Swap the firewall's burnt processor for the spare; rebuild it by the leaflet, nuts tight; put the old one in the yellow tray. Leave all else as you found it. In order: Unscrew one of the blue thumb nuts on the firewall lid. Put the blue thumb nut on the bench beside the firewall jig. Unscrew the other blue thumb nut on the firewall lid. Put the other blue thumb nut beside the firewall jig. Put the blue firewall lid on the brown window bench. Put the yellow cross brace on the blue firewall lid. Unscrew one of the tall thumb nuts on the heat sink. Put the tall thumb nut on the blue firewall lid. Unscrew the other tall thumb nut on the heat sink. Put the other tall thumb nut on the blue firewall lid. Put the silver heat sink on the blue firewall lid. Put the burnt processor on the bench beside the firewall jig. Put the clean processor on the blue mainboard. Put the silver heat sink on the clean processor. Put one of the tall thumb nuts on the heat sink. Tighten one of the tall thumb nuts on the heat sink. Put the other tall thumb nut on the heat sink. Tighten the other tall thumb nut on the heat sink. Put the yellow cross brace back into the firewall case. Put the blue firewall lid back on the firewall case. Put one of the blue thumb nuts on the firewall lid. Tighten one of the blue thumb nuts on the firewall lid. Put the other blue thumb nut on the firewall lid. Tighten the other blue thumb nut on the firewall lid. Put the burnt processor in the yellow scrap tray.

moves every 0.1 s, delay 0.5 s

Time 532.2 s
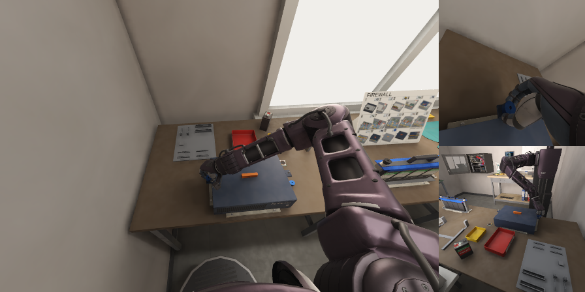C548 R490643330500600500431500572018t512524604i520555605m505555605r492534553l483533547e563566314 E488548

R500499500501557498500e429464498
R500499500500557499500e445480493
R500499500500557499500t504513497r500501499l500501499e457491491
R500499500500553500500e468496492
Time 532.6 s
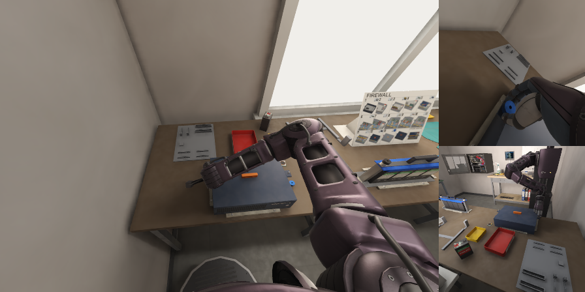C548 R490643330499600499505501600018t512524604i520555605m505555605r492533550l483533545e543564318 E488548

R499499499500533500500
R499499499500512500500
Rt503511497i499494499m499495498r499501499l500501500
Rt502508498i499495499m499496499
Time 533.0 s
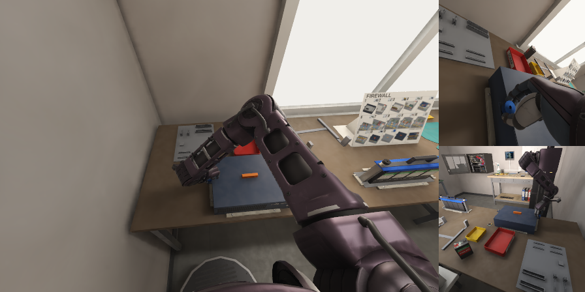C548 R491643330500600500576500565018t512524604i520555605m505555605r492533549l482534543e520554316 E488548

Rt502506498i499496499m500497499
Rt500502500i500498500m501499500r501500500l500499500
R500500499500496500500t500499500i500501500m501501500r501499501
R500500500501477500500t500497500i500503500m500503500
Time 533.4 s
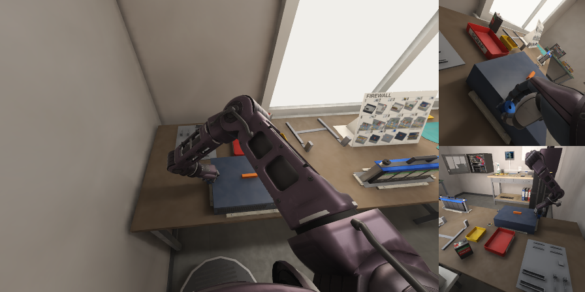C548 R490644330500600500595500530018t513524604i520555605m505555605r492534548l482535543e516555315 E488548

R499500500501457500500t500497500i500503500m500504500
R499499499500446500500e518489505
R500499498499444500500r500500502l500500501e536500509
R500500498500444500500t500499500l500499502e550511510
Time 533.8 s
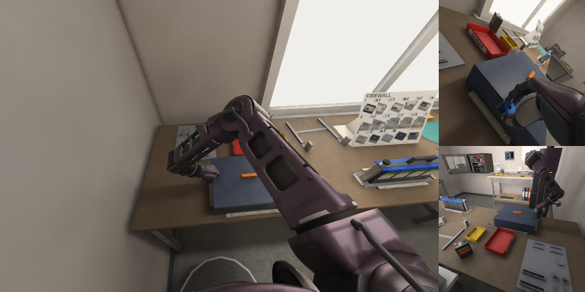C548 R490644330500600499595500532020t513522605i521556606m505555605r492535548l482535543e516554315 E488548

R500500499500445500500r499500504l501499505e553511507
R500500499500445501500i499501500e556510503
R499499499500445501500l500500503
R499500499500444501500r500500502
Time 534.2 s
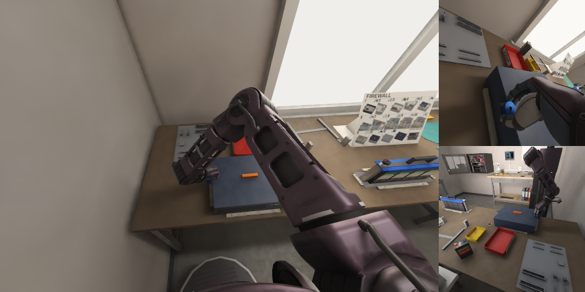C548 R491644330500600499551500586026t513520604i521559605m505559605r492534549l482534543e524551317 E488548

R500499500500444500500l500500501
R501500500500444500500r500500502l500500501e545510492
R500500500500448500500r500500502l500500501e540516492
R500499502500467502500
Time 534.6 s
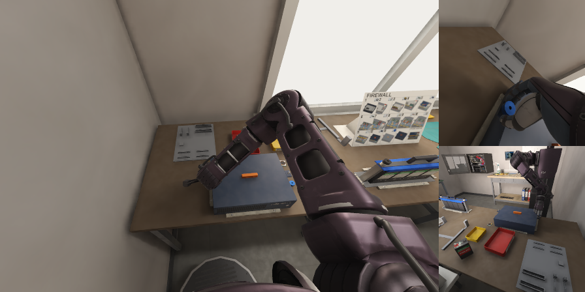C548 R490643330500600499474501596027t513519604i520559605m505559605r491534553l482533548e545553319 E488548

R498498501500487502500
R498499500l501500501
hold
R500500499500501500500t500505500i500494500m500495500
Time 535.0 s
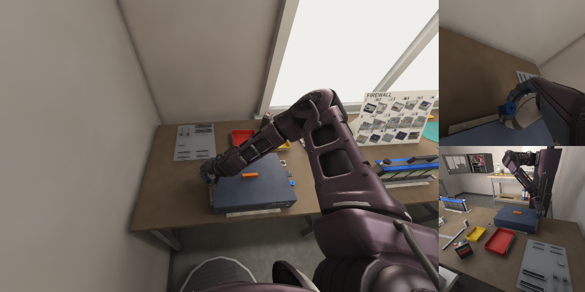C548 R491643330501600500412501548028t513519604i520560605m505559605r492534555l482533549e560554316 E488548

hold
Rt500505500i500494500m500495500
Rt500502499i500498499m500499499
R499499499500501500500t500508498i500496498m500497498r500500499l500500499
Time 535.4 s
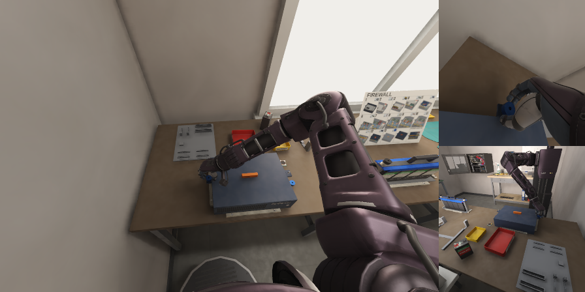C548 R490642330500600500407500537028t513519604i520560605m505559605r492534556l482533550e560553316 E488548

Rt501514496i499494498m500494497r500500497l500500498
R499499499500504500500t501515496i499493498m500493498
R499500499500523500500i499492498l501500498
R499500499501543499500r500500498l501500498e513535494
R500499499501554499500t503515496i499494498r500500498
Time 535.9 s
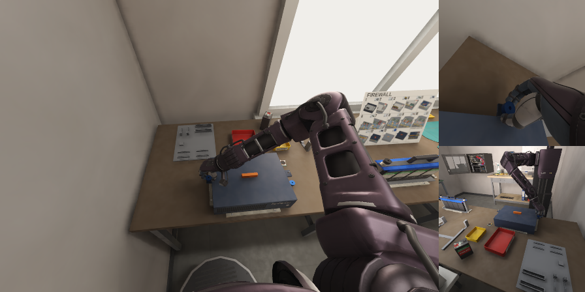C548 R490642330500600500408500538021t513522605i520555605m505556605r492534556l482533550e560553316 E488548

R499500499501556500500t504514496i498493498r500500498l500500498e484531500
R499500499500556500500e470521504
R498500498500557500500r500500498l500500498e447496511
R498500498500556500500e427463514
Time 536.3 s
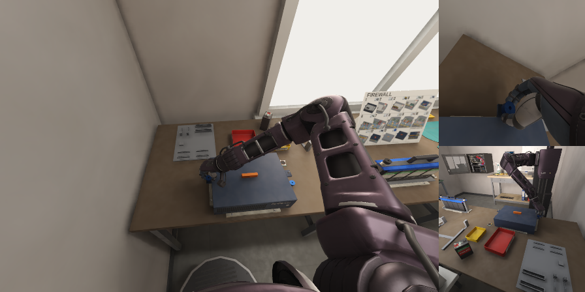C548 R490643330500600499418500558018t511523604i520554605m506554605r492534553l483533548e564561314 E488548

R499500499501557499500i499492498r500500498l500501498e418455507
R500499500501557498500e431465498
R500499500501556499500e446480493
R500499500500557499500t504514496m499493497r500501499l500501499e457491491
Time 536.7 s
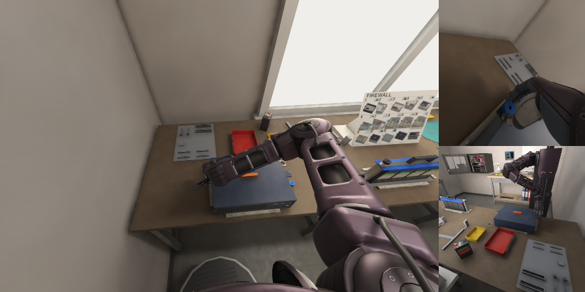C548 R490643330500600499484501599018t512524604i520555605m506555605r492534551l482533545e552569316 E488548

R500499500500553499500e468497492
R499499499500534500500
Re493500499
Rt504514496m500494498r499501499
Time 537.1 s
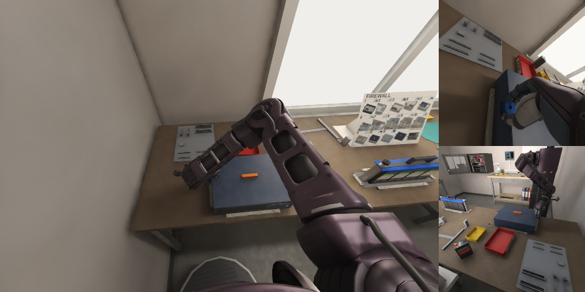C548 R491643330500600500561500579018t512524604i520555605m506555605r492534548l482534543e524554317 E488548

hold
Rt503511497i499494498m500496498r500501500
Rt501504499i500498499m500498499r501500500
R500499499500496500500t500499500i500501500m500501500
